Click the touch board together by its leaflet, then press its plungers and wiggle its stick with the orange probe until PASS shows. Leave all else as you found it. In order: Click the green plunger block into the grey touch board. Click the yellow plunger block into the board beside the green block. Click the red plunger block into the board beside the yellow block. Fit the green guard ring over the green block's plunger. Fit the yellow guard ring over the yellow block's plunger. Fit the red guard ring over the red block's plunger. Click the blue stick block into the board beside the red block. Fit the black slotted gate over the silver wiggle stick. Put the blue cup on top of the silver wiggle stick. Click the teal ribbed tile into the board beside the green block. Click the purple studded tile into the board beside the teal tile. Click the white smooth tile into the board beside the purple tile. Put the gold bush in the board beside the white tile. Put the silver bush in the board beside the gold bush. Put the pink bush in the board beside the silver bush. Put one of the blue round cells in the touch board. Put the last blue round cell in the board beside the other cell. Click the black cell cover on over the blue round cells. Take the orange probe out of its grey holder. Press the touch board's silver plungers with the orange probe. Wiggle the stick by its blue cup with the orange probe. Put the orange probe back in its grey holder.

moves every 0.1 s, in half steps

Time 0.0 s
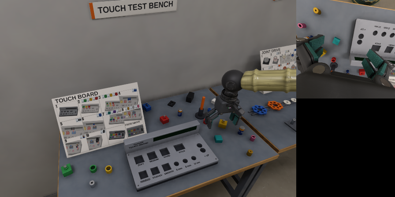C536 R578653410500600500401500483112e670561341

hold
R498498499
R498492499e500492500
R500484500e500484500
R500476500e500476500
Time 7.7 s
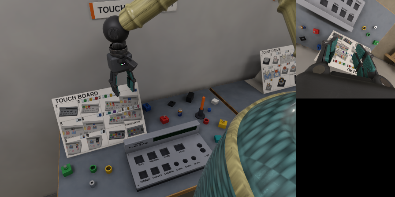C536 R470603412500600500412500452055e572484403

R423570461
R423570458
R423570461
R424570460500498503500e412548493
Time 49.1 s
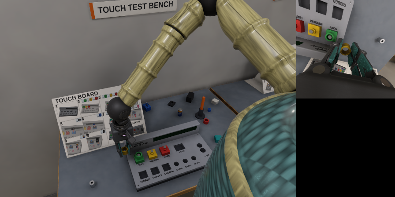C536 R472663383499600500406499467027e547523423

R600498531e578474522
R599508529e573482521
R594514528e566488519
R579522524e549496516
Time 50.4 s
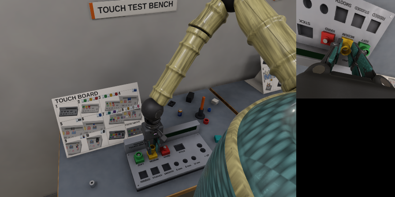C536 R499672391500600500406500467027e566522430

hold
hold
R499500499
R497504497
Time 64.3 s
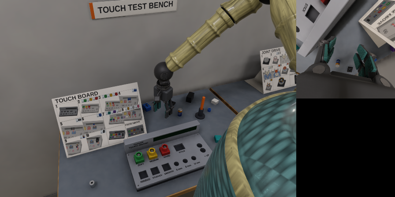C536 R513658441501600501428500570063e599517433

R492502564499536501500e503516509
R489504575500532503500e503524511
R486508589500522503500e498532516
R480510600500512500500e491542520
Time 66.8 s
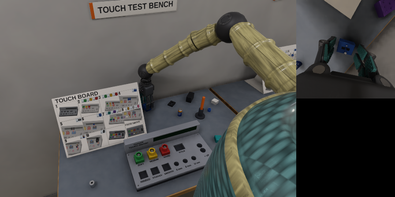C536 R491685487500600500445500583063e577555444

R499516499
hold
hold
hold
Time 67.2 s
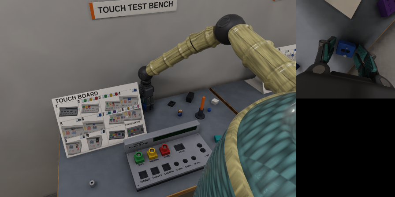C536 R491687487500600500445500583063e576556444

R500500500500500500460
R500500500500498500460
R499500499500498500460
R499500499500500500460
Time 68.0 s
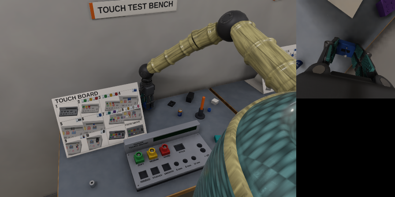C536 R493682486500600500444500583047e579551443

R571440467500480500500e582444498
R582444458500472500500
R583446453499470499500
R578448446497466497500e589448485
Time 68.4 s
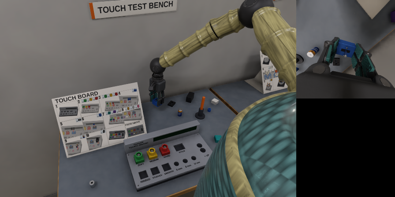C536 R509670478499600501430499571047e597538442

R574448439497464497500e589454483
R570452432499464499500e585456478
R564454429499464499500e578460477
R556456423499462499500e572466477
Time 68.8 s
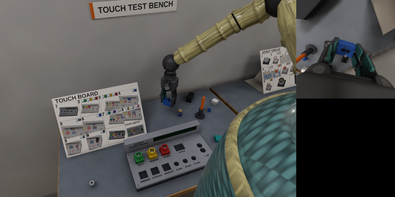C536 R524659463499600501413499550047e616528437

R549458419499462499500e565468475
R543464416499462499500e554470475
R536468411499462499500e547474476
R528474406499462499500e536478479
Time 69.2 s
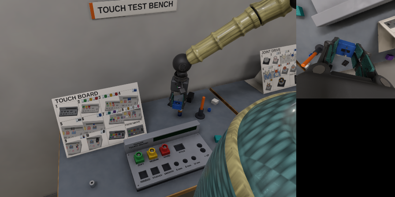C536 R534651445499600501403499524047e629521431

R520482403500462497500e524482485
R511492397500462497500e504484490
R503504394499464499500e486488497
R494524397499464499500e463498508
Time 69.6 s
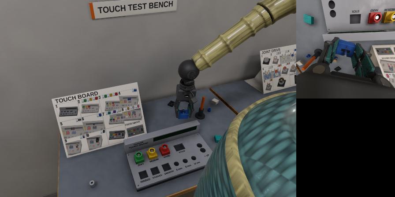C536 R537649423500600501400500496047e630517429

R487542407499466499500e443508516
R483564422497470500500e428524526
R484580440497474500500e425540532
R489584460499480501500e433550532
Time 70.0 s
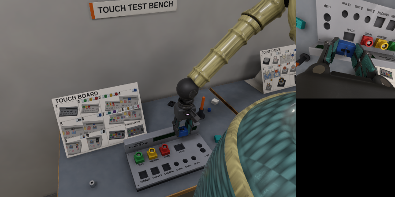C536 R534662406501600500404501473047e616521434

R493582476500486500500e446554531
R496562490501494501500
R497544497
R500524500
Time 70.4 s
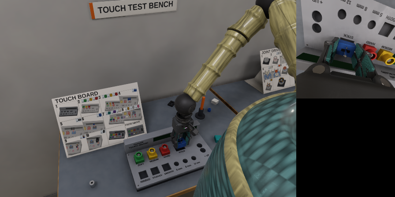C536 R533676403500600500406500467047e607531439

hold
R500500500500500500500
R499500499
hold
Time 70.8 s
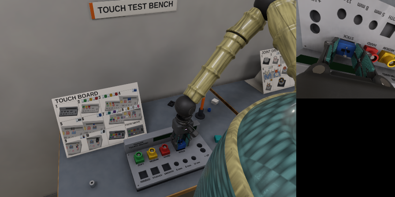C536 R533678403500600500406500467047e606532439

hold
hold
R499502499
R499504496
R500510497500498500500
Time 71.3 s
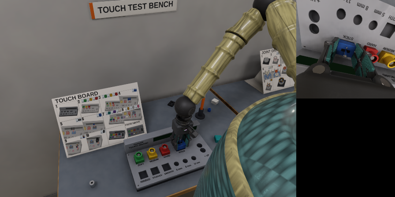C536 R533678403500600500406500467047e605532440

R499516499
R500518500
R499518499
R499518499
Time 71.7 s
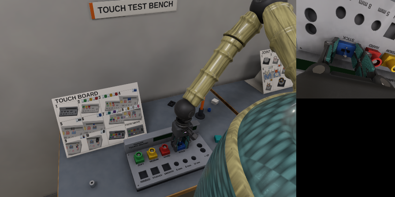C536 R533682403500600500406500466047e604535441

R499510499
hold
hold
R500502497
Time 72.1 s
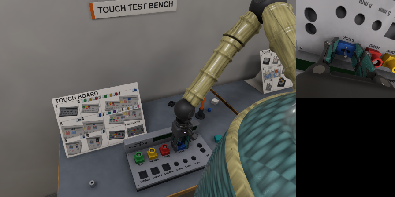C536 R533682403500600500406500466047e603535441

R501498499
R501496499
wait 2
R500496500500500500516
hold
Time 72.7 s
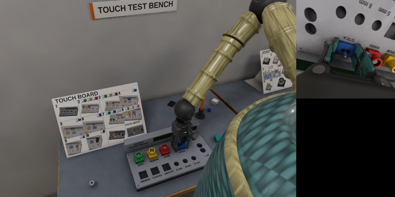C536 R533682403500600500406500466048e603535441

hold
hold
R499486499e510494499
R499460499e521474490
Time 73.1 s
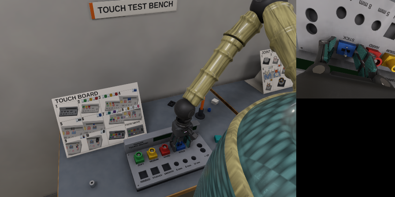C536 R533681403500600500406500466063e604534440

R500434503e530450479
R501416510500496500500e537436469
R500416528499492499500e551440469
R499430559499488499500e557460475
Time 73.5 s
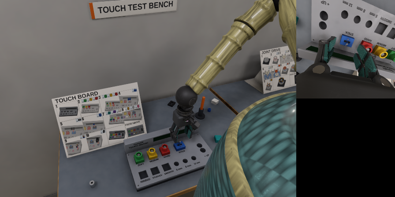C536 R533665406500600500407500464063e613522435

R500452583499484499500e555482485
R500476598500482500500e545504495
R500496600500482500500e534518503
R500506603500480497500e523526509
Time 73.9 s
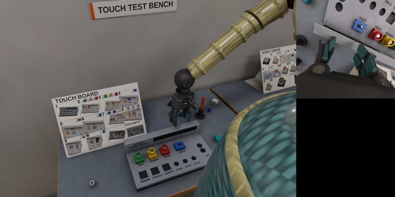C536 R533658426500600500412499452063e624522433

R500512603501480499500e517532512
R500516600500480500500e510536513
R500520600500478500500e505536514
R500524598501478501500e500536514
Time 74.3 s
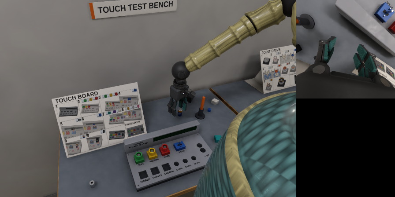C536 R533662448500600499421500439063e626530436

R499528596503478500500e494540517
R497528598503478500500e491542517
R499530596501480501500e488544517
R499534596501480501500e486544517
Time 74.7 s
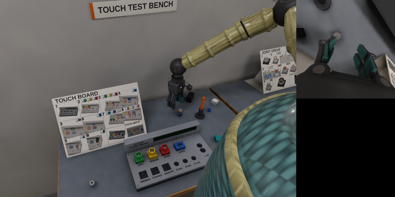C536 R533668469500600499432499427063e625539440

R499536596501480501500e481548518
R499540593501482499500e479552518
R499540585503486500500
R499540574503490500500
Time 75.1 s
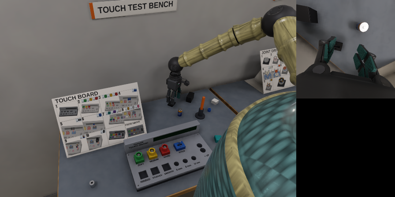C536 R533676490500600499442499418063e620550444

R499538554503494500500
R498534533
R498524516
R499512504
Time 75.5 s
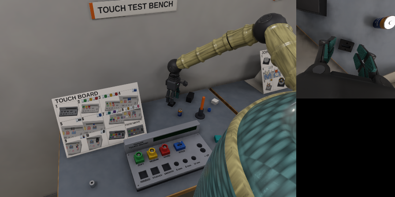C536 R533684498500600500445500417063e616556446

hold
R499500499
hold
hold
hold
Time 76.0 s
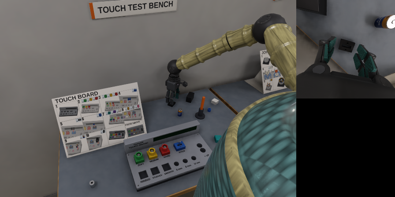C536 R533684499500600500445500417063e615557446

hold
hold
R497514497
R496528496e496524504
R496532496e496526504
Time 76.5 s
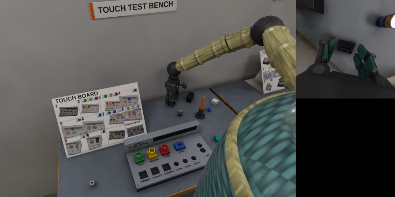C536 R533688498500600500445500417063e615559446

R499526499e494516503
R499512499
hold
hold
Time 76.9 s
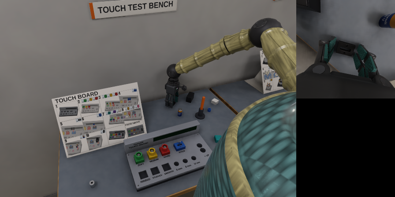C536 R532691498500600500445500417063e614561446

hold
R500500500500500500460
R500498500500500500460
R500498500500500500460
hold
R499500499500500500460
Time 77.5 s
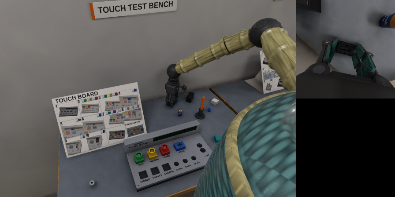C536 R533690498500600500445500417047e614561446

R499500499500500500460
R500494497500500500490
R500470494500500500490
R499444484500502500490
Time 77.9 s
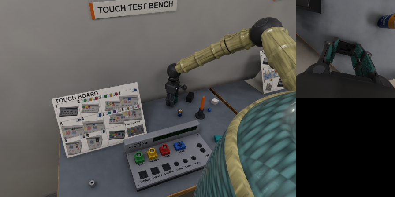C536 R533688498500600500445500417047e615559446

R499432456500506500500e530450488
R501434426500512500500
R500442408500516500500
R498450401499520499500e521442482
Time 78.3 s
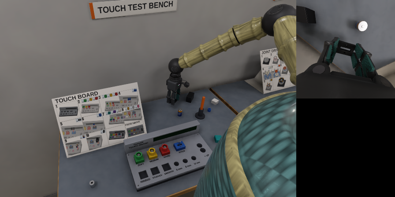C536 R533675484499600501438500422047e621546443

R498458398499520499500e519450482
R498462398497522500500e516450482
R500466397497522500500e510452482
R500468394499524499500e506454483
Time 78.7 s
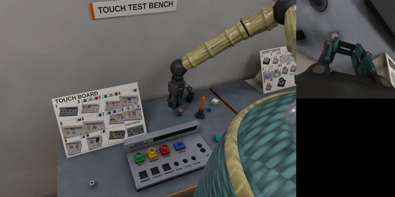C536 R533666462499600501426500433047e625535438

R498472392499524499500e500458483
R496474392499524499500e496458484
R498478392499524499500e490460484
R500480391499522499500e486462486
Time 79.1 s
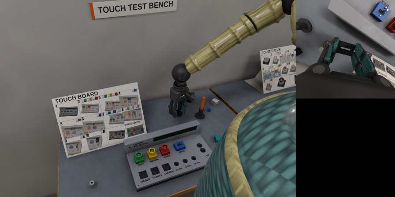C536 R533661439500600501415500447047e624525435

R498486390500522500500e480466488
R497492391499520501500e472470491
R500502394497518500500e465480495
R500514402499516499500e458492502
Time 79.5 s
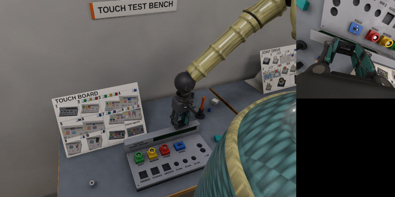C536 R533659415500600500408500461047e618519433

R498530424500512500500
R498540446499508501500
R499544470
R500538489
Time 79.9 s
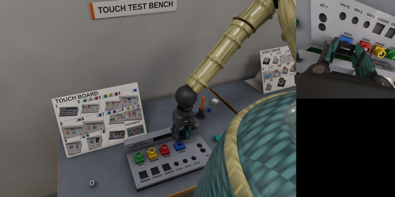C536 R533665403500600500406500467047e609522435

R500524497
R499510499
hold
hold
